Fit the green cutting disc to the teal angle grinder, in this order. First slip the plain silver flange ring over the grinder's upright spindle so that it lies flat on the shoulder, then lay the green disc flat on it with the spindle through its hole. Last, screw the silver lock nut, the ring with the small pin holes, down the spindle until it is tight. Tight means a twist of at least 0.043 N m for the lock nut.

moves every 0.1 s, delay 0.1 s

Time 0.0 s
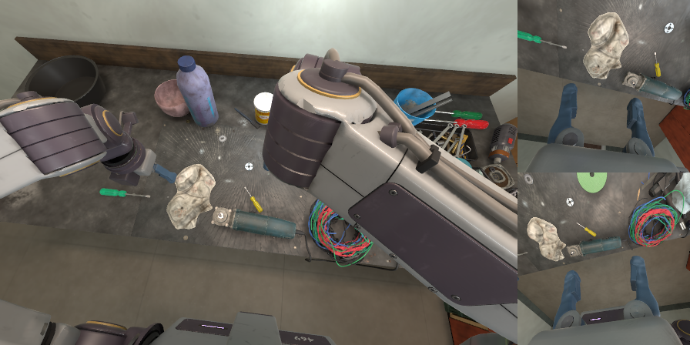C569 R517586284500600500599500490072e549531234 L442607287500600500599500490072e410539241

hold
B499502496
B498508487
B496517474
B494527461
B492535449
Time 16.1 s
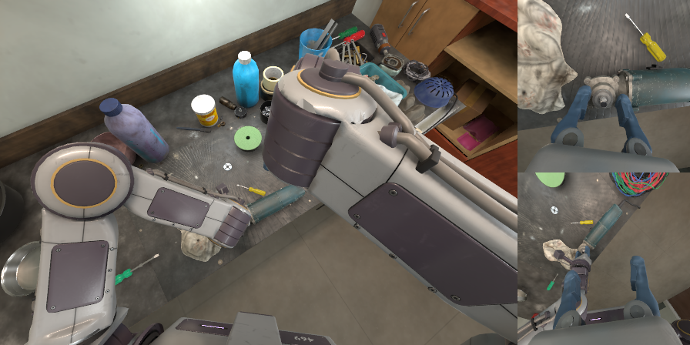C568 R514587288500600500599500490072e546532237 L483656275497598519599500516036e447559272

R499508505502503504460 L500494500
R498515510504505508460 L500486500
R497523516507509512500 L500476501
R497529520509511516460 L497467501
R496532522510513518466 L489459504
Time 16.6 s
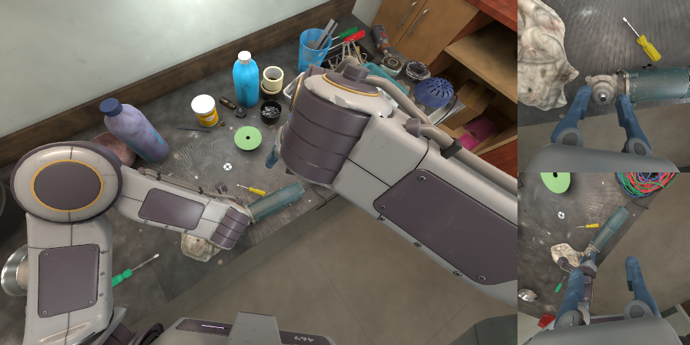C568 R513592291492600505598509484055e552534241 L483651275497598519599500516036e446556271

R496533523511513519500 L478456507
R495533524511513519500 L463462511
R495534524511513519500 L452473513
R496534523510513519500 L444484516e438497482
R496534523510514519500 L441490516e437505482
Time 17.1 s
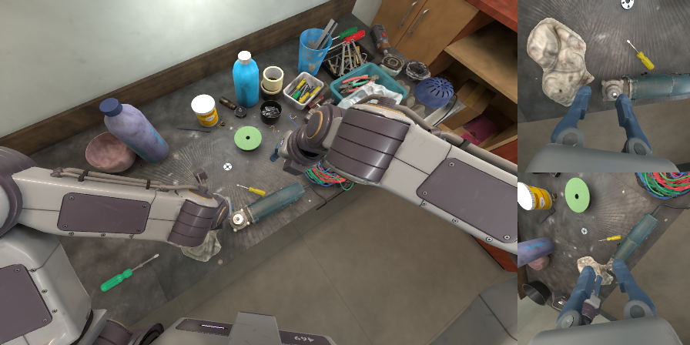C568 R511606301470593521589535471025e570545249 L471637278497598519599500516036e431546264

R497534523510514519500 L439493517e439509479
R496534523511514519500 L438494517
R496534523511513519500 L438495517
R496534523511513519500 L441496516
R496535523511513519500 L450496513
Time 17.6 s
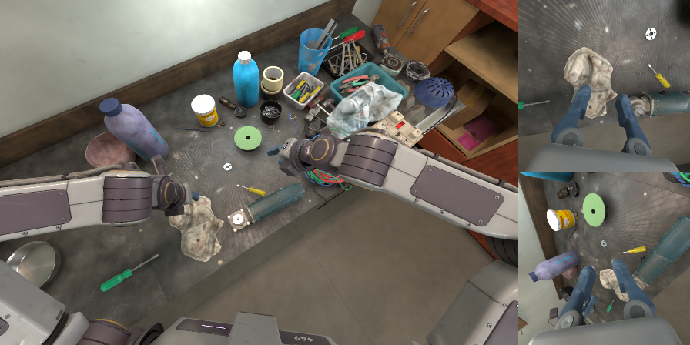C568 R509621311453577542568562462025e582561254 L445633286498598518599499516036e403550252

R495535523511514518500 L461497510
R495535523511514518500 L476499506
R494535523511514518500
R494535523511513519500
R493535523510513518500
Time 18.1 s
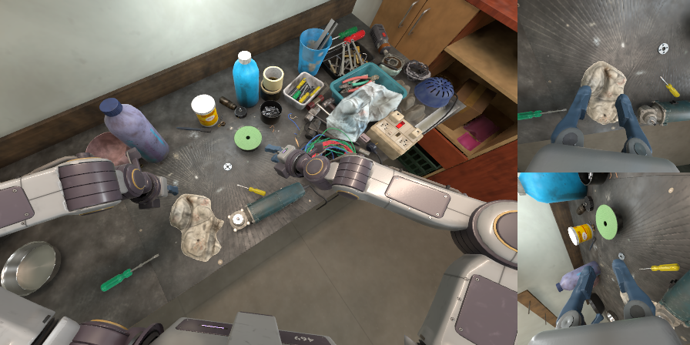C568 R507634320445557561543582462025e585578258 L435633288497598518599500516036e396553247

R492540525509511515500
R490542525507508511500
R490540523
R491532518
R495520512
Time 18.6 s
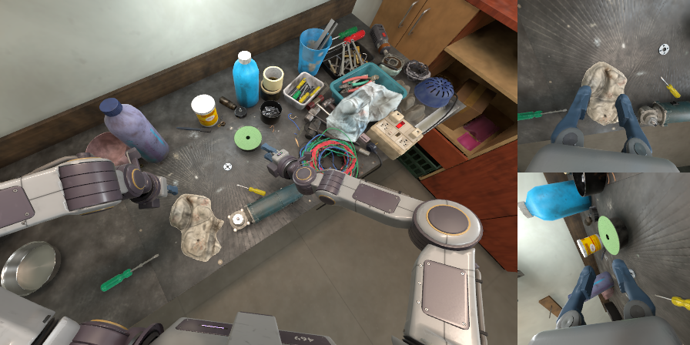C568 R503648329445544570528590465025e580593261 L435633288497598519599500516036e397553248

R497510506
R499504502
hold
hold
R500502501
R498511507e493512501
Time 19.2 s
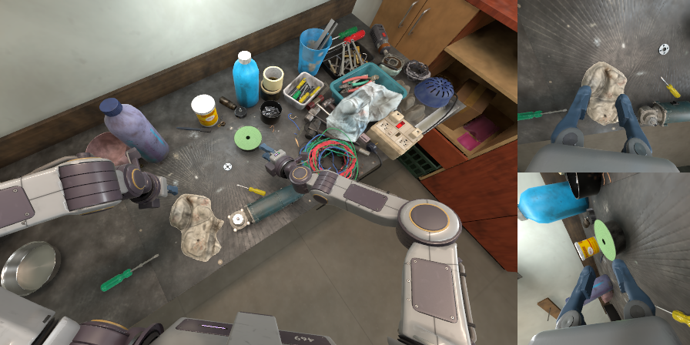C568 R502652331445544571527590466025e577597262 L435633288497598519599500516036e396553247

R495521513
R491527517
R487527518
R485523519
R485517519
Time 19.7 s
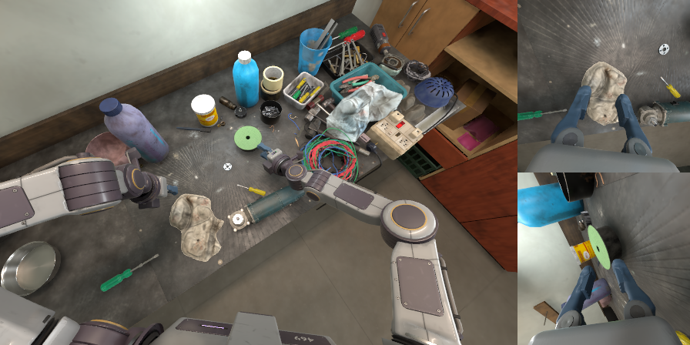C568 R500659336444544571527590466025e570603263 L435633288497598519599500516036e396552247

R486512517
R489507514
R492504509
R496502505
hold
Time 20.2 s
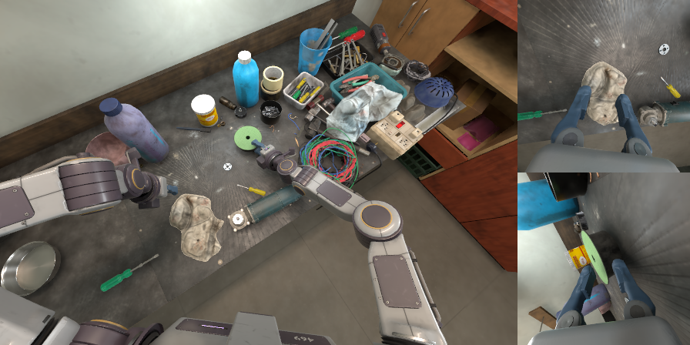C568 R495664342444544571527590466025e560608264 L435633288497598519599500516036e397552247

R500501501500500500475
R500500500
hold
hold
hold
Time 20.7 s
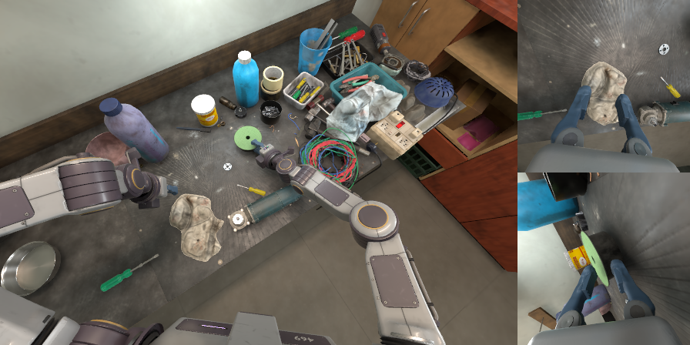C568 R495664343444544571527590466018e559608264 L435633288497598519599500516036e396553247

hold
hold
hold
hold
hold
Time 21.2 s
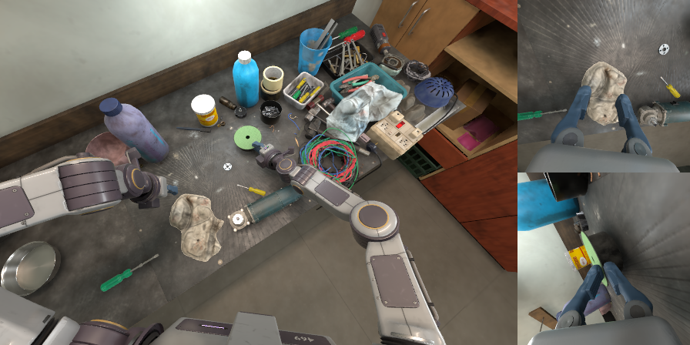C568 R495664343444543571527590466002e559608264 L435633288497598519599500516036e396553247

hold
hold
R500497500503500503500
R500492500508500506500
R499485500512500509500
R500478500515500512500
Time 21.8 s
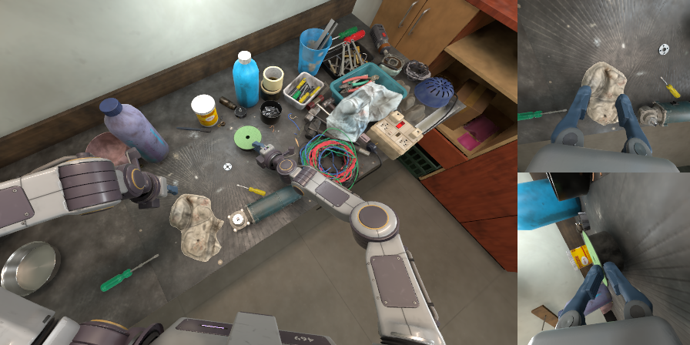C568 R495663343443540572525592469001e560609263 L435633288497598519599500516036e396553247

R500471500516501513500
R501465499516500513500
R501461492513499510500
R500460484509497507500
R500457472506495505500
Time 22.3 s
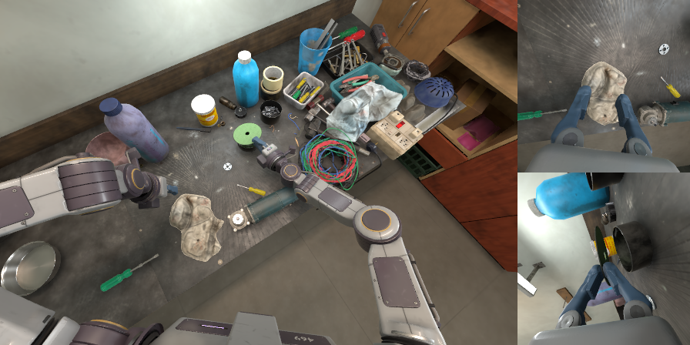C568 R495652342439516578510599487000e563612262 L435633288497598519599500516036e396553247

R499455462504494504500
R498460450504493504500e539479492
R497470442504493504500
R496482436504492504500
R496491433504492504500
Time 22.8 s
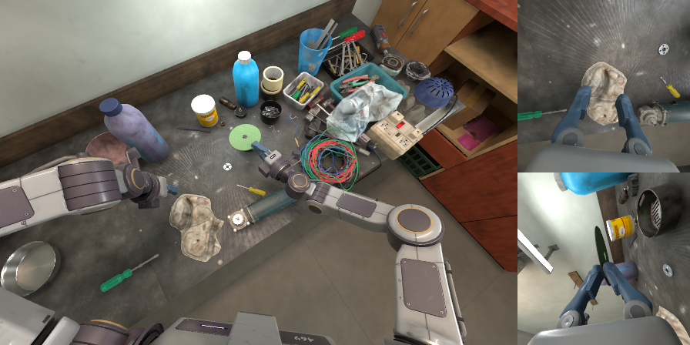C568 R494637327433508574505600494000e577603260 L435633288497598519599500516036e396553247

R496496432504493504500
R496499431504493504500
R496501431504493504500
R496502431503493504500e510523484
R496505432503493504500
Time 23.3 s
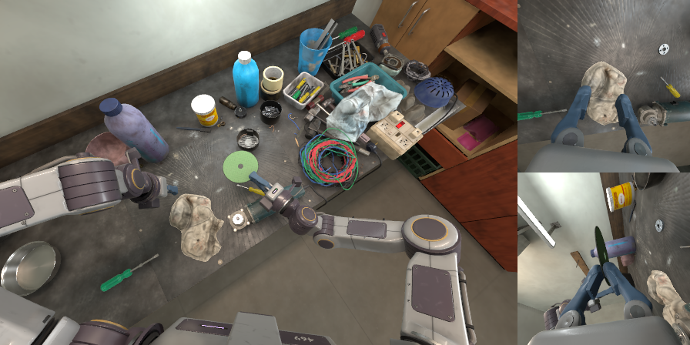C568 R493635300426502567501600499000e584606256 L435633288497598518599500516036e396553247

R496511433503494504500
R496522438
R496532445502498502500
R496534458
R497531471
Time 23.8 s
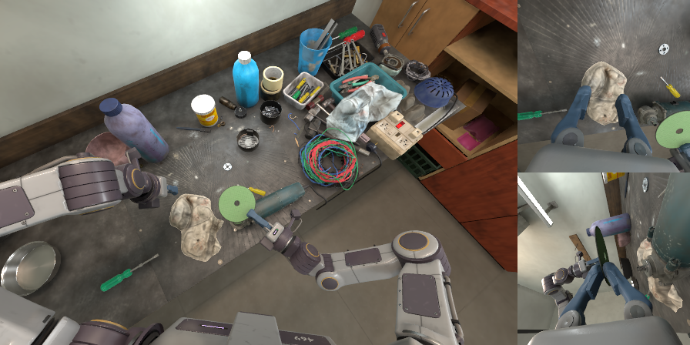C568 R492641274421497561497600502000e585619248 L435633288497598518599500516036e396553247

R499521484
hold
R500504497
hold
hold
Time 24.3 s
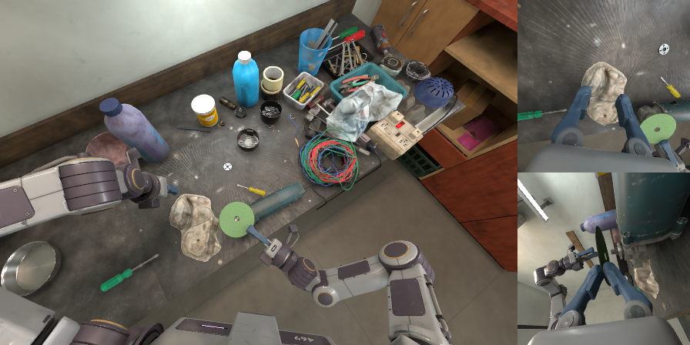C568 R491650267421496561497600503000e583626244 L435633288497598519599500516036e396553248

R500501502
R501502503
R501503503
R501505502
R500508501
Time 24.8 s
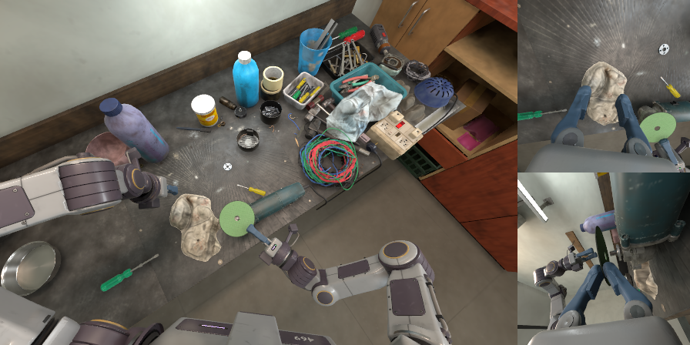C568 R491650267421496561497600503000e583626244 L435633288497598519599500516036e396553247

R500511500
R500512500
R500511500
R500508500
hold
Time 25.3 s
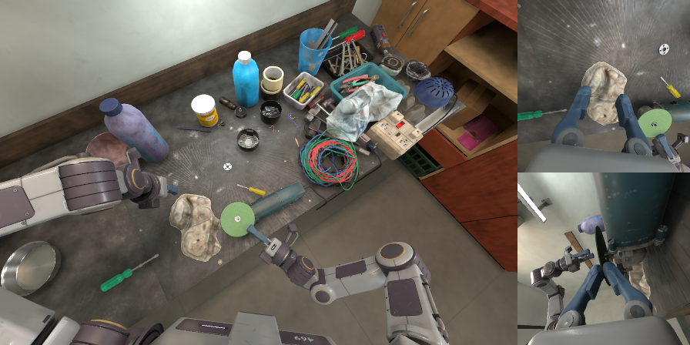C568 R491654267421496561497600503000e582628244 L435633288497598519599500516036e396553247

hold
hold
R500502500
R500503500
R500503501
R499502501
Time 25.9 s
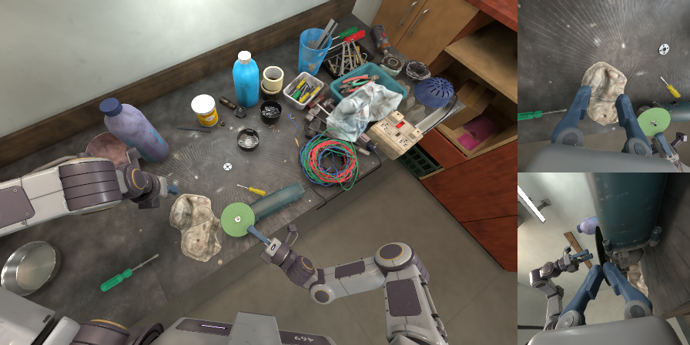C568 R491655267421496561497600503000e581629243 L435633288497598519599500516036e396553247

R499501500
hold
R500500498
R501500498
hold
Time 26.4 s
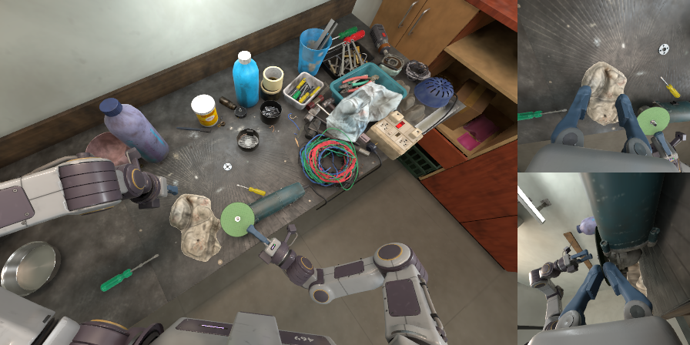C568 R491656267421496561497600503000e581629243 L435633288497598519599500516036e396553247

R502500500
hold
R501500502
hold
R500500502
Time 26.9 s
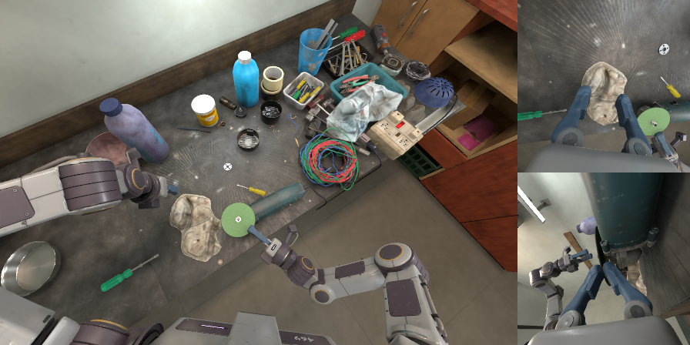C568 R492656267421496561497600502000e581629243 L435633288497598519599500516036e396553247

R499500501
R498500500
hold
R500500499500500500510
R501500499500500500507
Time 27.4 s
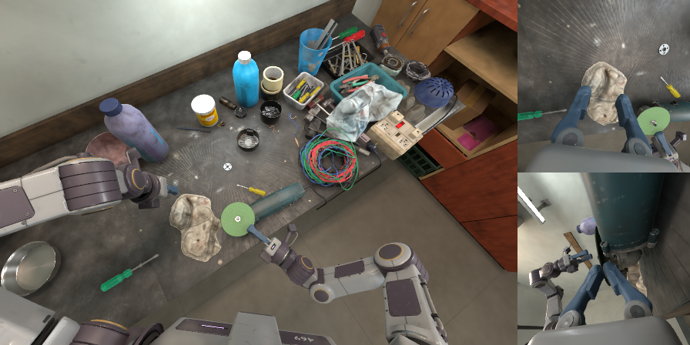C568 R491656268421496561497600503000e581629243 L435633288497598519599500516036e396553247

hold
hold
hold
hold
L508503509500495500500
L517507519500490500500
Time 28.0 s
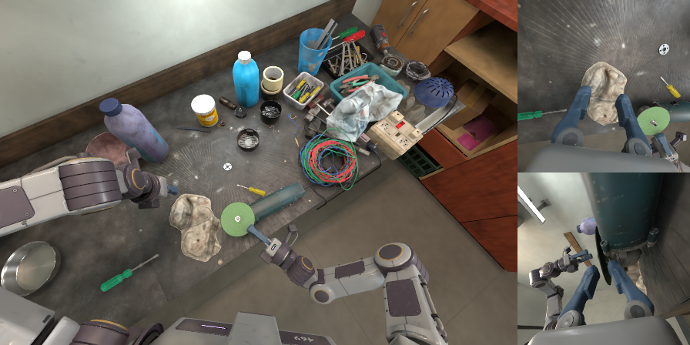C568 R491656267421496561497600503013e581629243 L435633288497598519599500517036e396553247

L527512530499483499500
L535516537499478499500
L539518541499476499500
L541520542499475499500
L541523542500474499500
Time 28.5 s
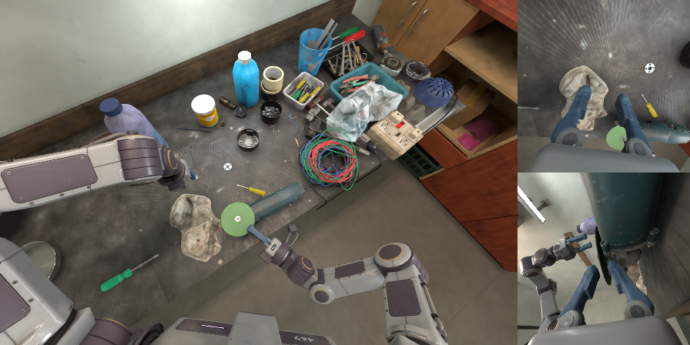C568 R491656267421496561497600503013e581629243 L446638301493599515591500541036e411552260

L540527541500474499500
L538532538500474499500
L535538535500474499500
L531544531500475499500
L527547528500476499500
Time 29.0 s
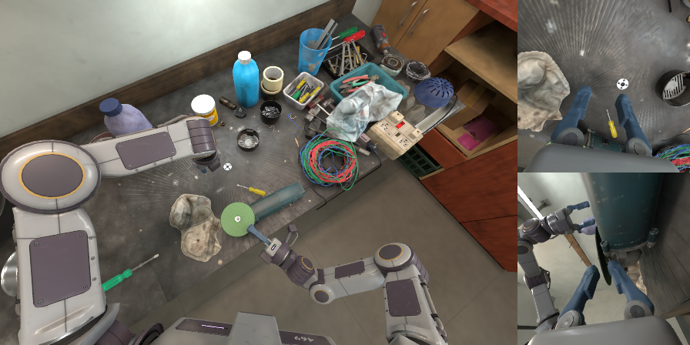C568 R491656268421496561497600503013e581629243 L460650317489599510571501570036e433562274

L522544523501483499500
L517536517
L511523510
L505512506
hold
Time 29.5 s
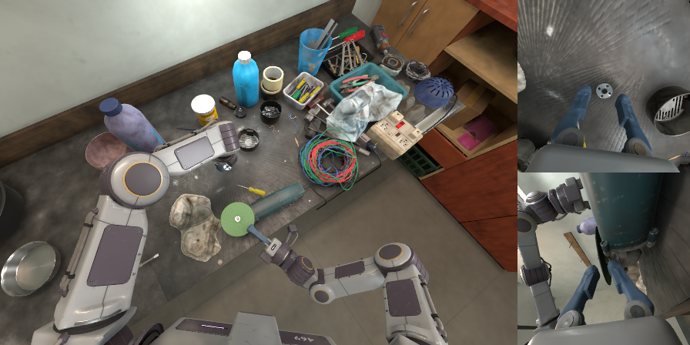C568 R491656267421496561497600503013e581629243 L468665324488599508557500582036e449579278

hold
L500501500500500500500
hold
hold
L500509500
L500516500
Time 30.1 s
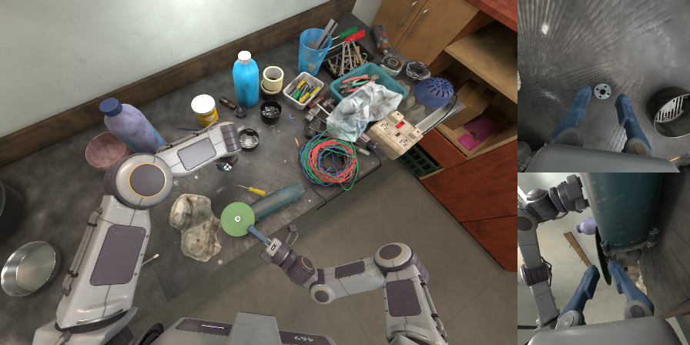C568 R491656267421496561497600503013e581629243 L468665325488599509557500582036e449579278

L501520500
L501517500
L501513500
L500509500
hold
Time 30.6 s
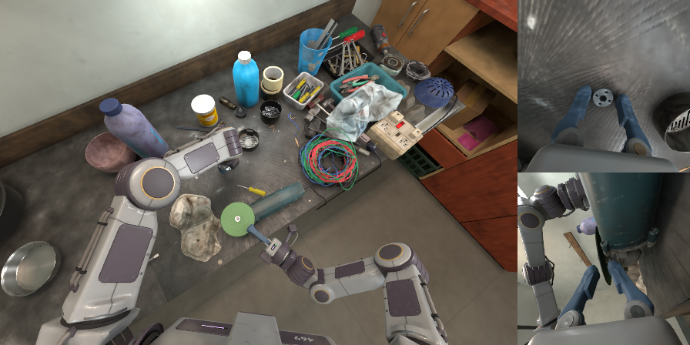C568 R491656267421496561497600503013e581629243 L468672324488599508557500582036e450584278

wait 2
L500502501500500500490
L500502501500500500490
L500502501500500500490
hold
L499502499500500500469
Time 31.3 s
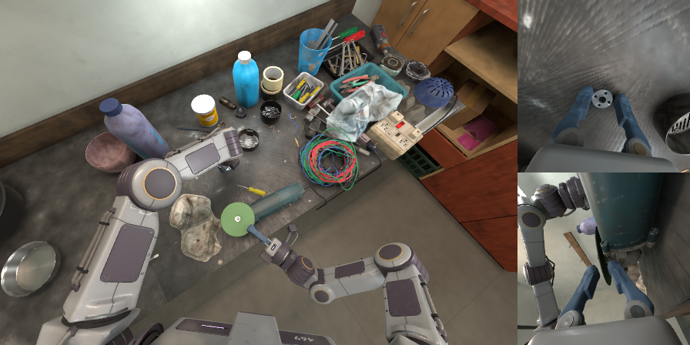C568 R491656268421496561497600503013e581629243 L469672325488599509557500582028e451585278

L499502499
hold
hold
hold
hold
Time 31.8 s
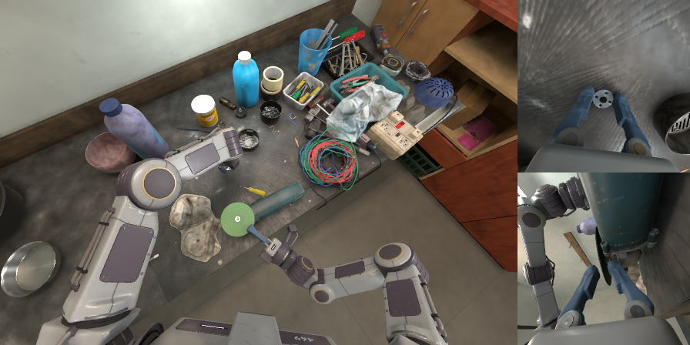C568 R491656268421496561497600503013e581629243 L469672325488599509557500582027e450585278

hold
hold
L500489496500499500500
L501475492500496500500
L503460487500490500500
L504452481499484500500
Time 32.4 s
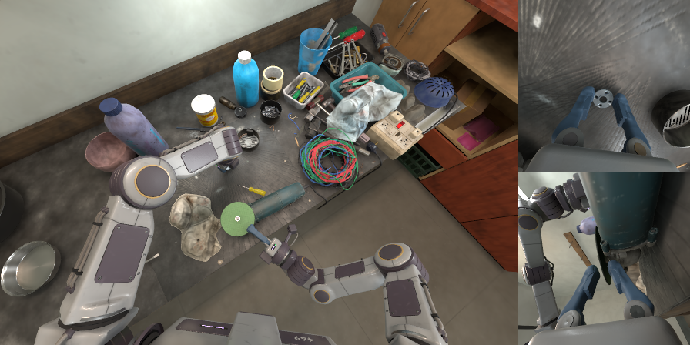C568 R491656267421496561497600503013e581629243 L469668323488599509556499583027e449582278

L506450474499479500500e485468496
L507453466499477500500
L509459459499476501500e486471493
L511466453499476501500e490471492
L512473449499475501500e494470490
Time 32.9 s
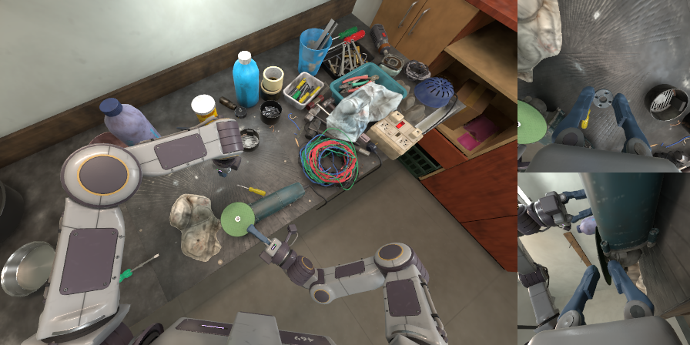C568 R491656267421496561497600503013e581629243 L472650312486599505530499595027e443569277

L513479445499475500500e495474490
L513484443499475500500e497476490
L514487442499476500500e498482492
L514492441499477500500e500489495
L514497442499479500500
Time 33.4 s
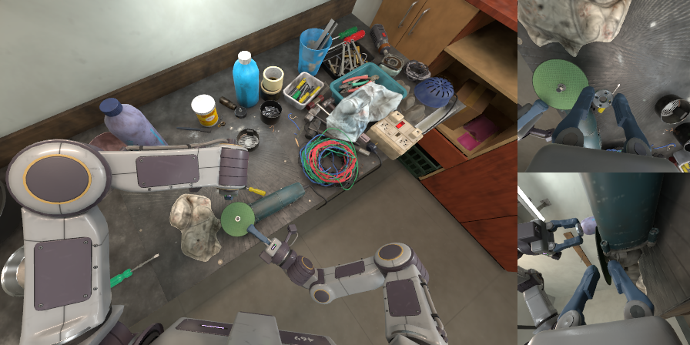C568 R491656267421496561497600503013e581629243 L477643290485599501498499600027e440559273

L512502449499485500500
L510505459
L506504474
hold
hold
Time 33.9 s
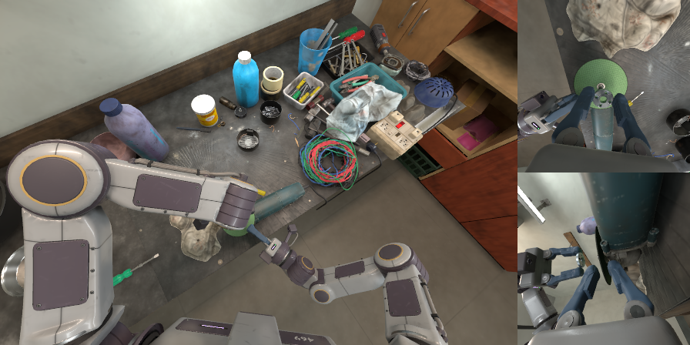C568 R491656267421496561497600503013e581629243 L481644273486599498482499598027e442559273

hold
hold
L502510501
L503519503
L503522503
L502517502
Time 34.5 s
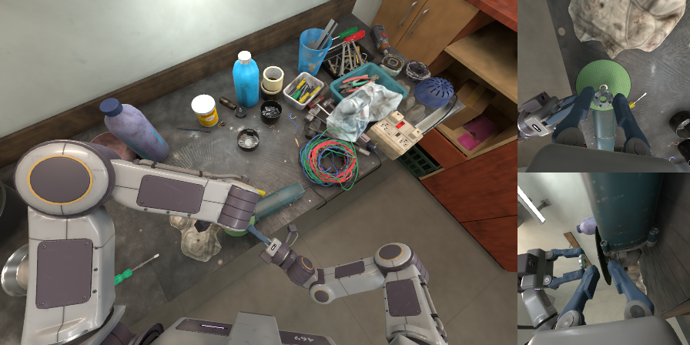C568 R491656267421496561497600503013e581629243 L482647273485599497481500598027e444561274

L500511500
L500506500
L500503500
hold
hold
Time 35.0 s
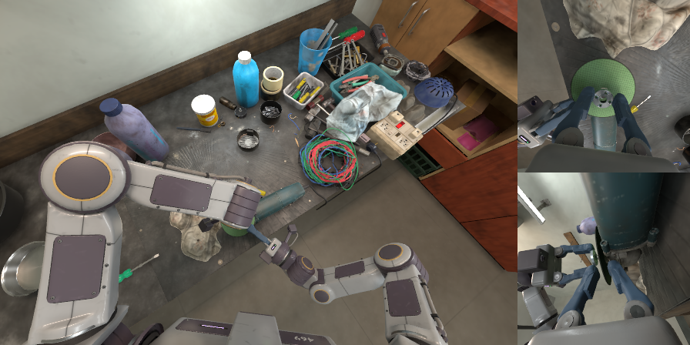C568 R491656267421496561497600503013e581629243 L482651273486599497481500598027e444563274

hold
L500502500
L500504500
L500506500
L500507500
L500500500
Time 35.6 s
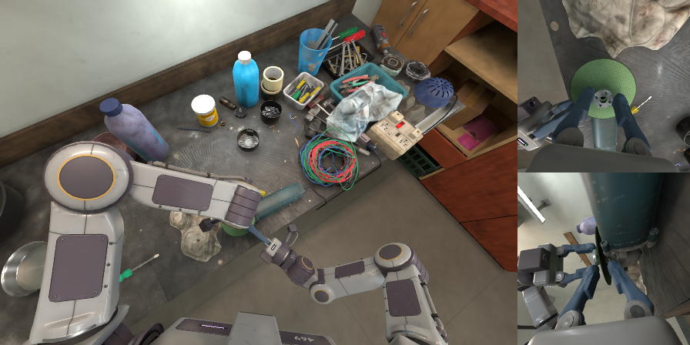C568 R491656268421496561497600503013e581629243 L482652274485599497481500598027e445564275

hold
hold
hold
hold
hold
hold
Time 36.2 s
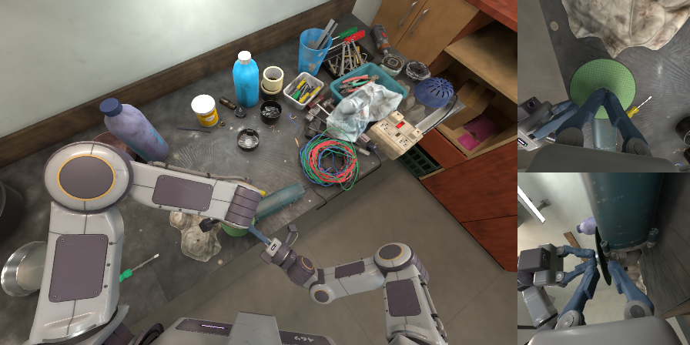C568 R491656267421496561497600503013e581629243 L482652274486599497481500598000e445564275

hold
L500501500
hold
L500502500
L500502500
L500502500
L500502500
hold
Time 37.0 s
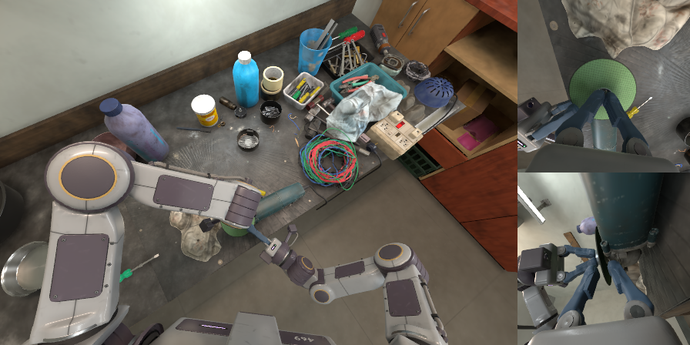C568 R491656267421496561497600503013e581629243 L482652274486599497481500598000e445564275

L500502500
hold
L500501500
hold
L499501500
hold
L500501501
L501501501
L501501500
L501501499
hold
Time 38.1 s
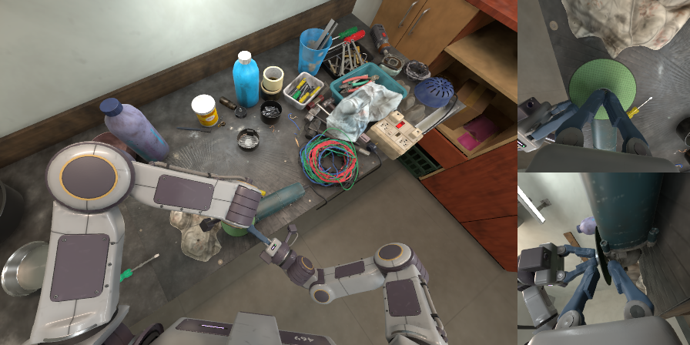C568 R491656267421496561497600503013e581629243 L482652274485599497481500598000e445564275

L500501498
hold
L499501498
L498502499
hold
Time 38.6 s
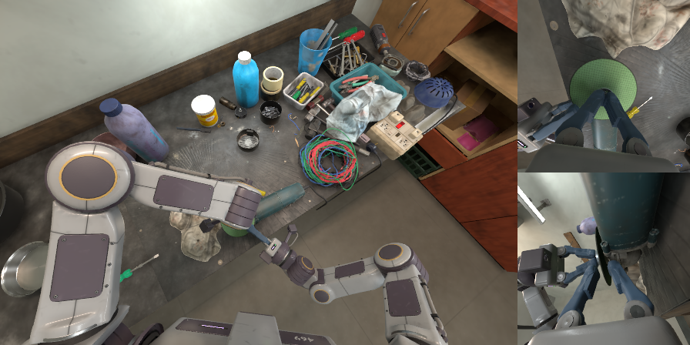C568 R491656268421496561497600503013e581629243 L482652273486599498482500598000e445564275

L498501500
hold
L497501501
L498501502
hold
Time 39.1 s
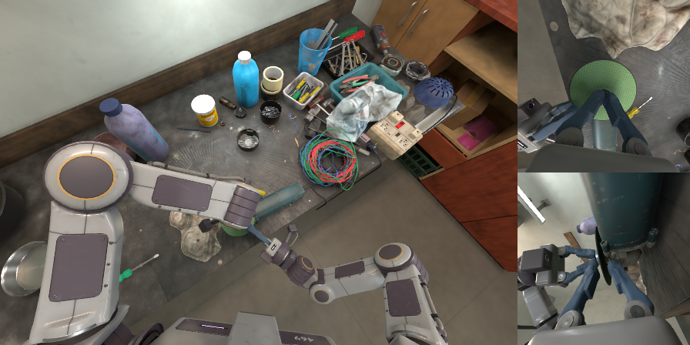C568 R491656267421496561497600503013e581629243 L482652273486599497482500598000e444564275

L500501503
hold
L502501502
L503501501
L504501500
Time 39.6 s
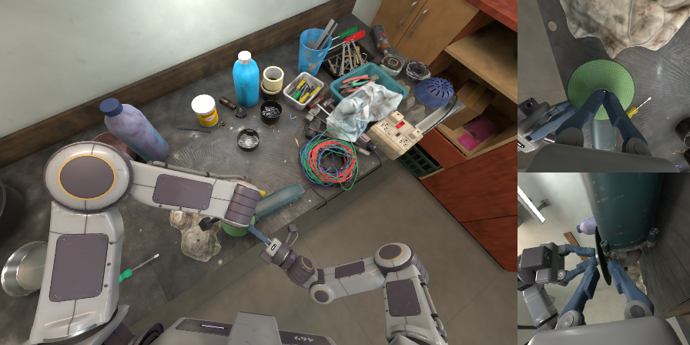C568 R491656267421496561497600503013e581629243 L482652274485599497481500598000e445564275

hold
L503501498
L503501497
hold
L502502497
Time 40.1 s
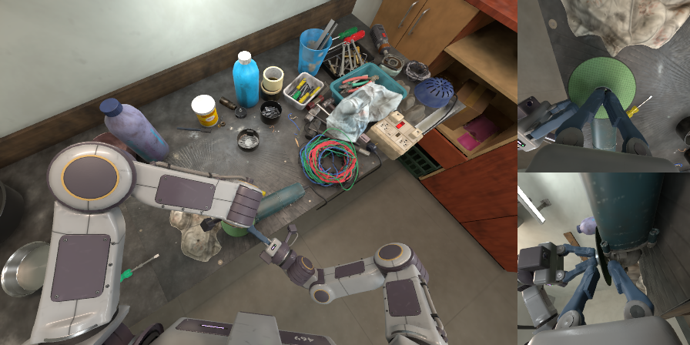C568 R491656268421496561497600503013e581629243 L483652274485599498481500598000e445564275

L501501497
hold
hold
L499502498
L498501497
L497501497
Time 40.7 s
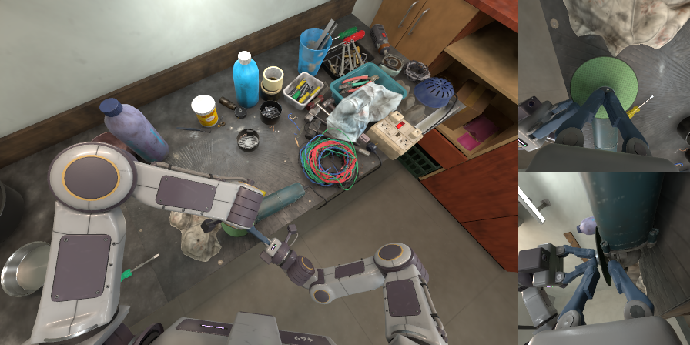C568 R491656268421496561497600503013e581629243 L483652273486599498481500598000e446564275

L497501498
L497502499
L497501499
L496501500
L496501501
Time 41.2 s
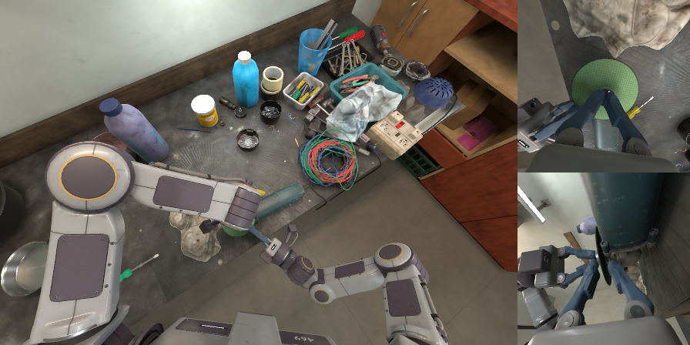C568 R492656268421496561497600503013e581629243 L482652273486599498482500598000e445564275

hold
L497502502
L498501502
hold
hold
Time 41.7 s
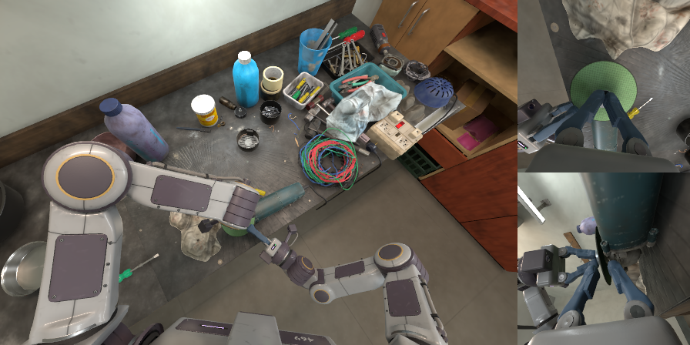C568 R491656267421496561497600503013e581629243 L482652273486599497482500598000e444564275

L499501502
hold
L500501502
L501501503
hold
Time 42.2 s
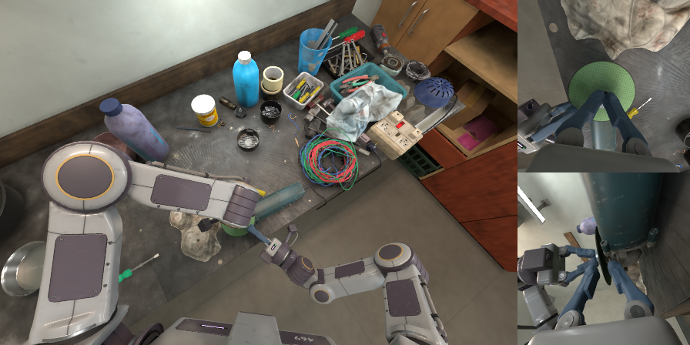C568 R491656267421496561497600503013e581629243 L481652274486599497481500598000e444564275

L502501502
L503501502
hold
L503501501
hold
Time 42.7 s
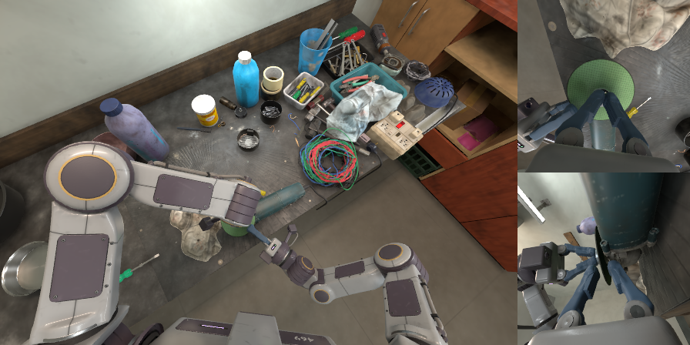C568 R491656267421496561497600503013e581629243 L482652274485599497481500598000e445564275

hold
hold
hold
hold
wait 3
L501502500
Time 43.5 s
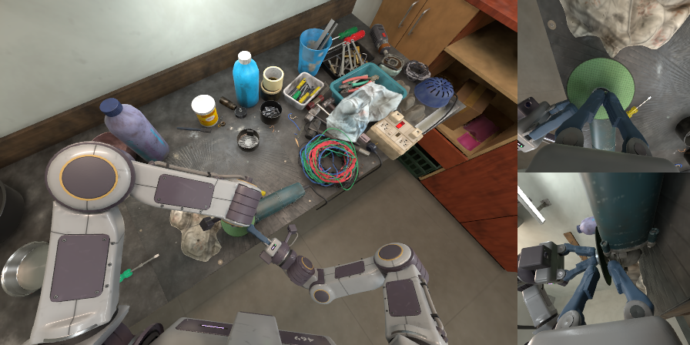C568 R491656267421496561497600503013e581629243 L482652274485599497482500598000e445564275

L501501499
L502501499
hold
L503501498
L503501497
hold
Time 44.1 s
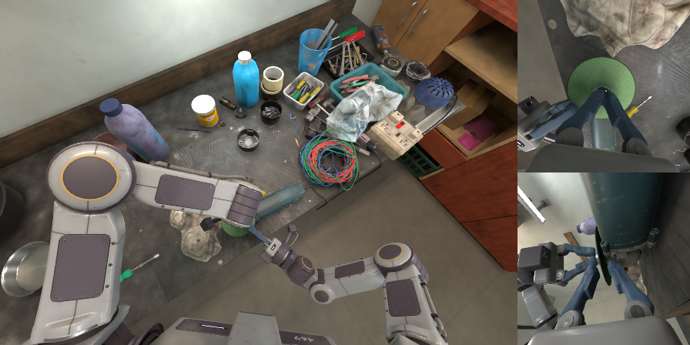C568 R491656268421496561497600503013e581629243 L483652274485599498481500598000e445564275

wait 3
L500502499
hold
L499501498
L499501497
hold
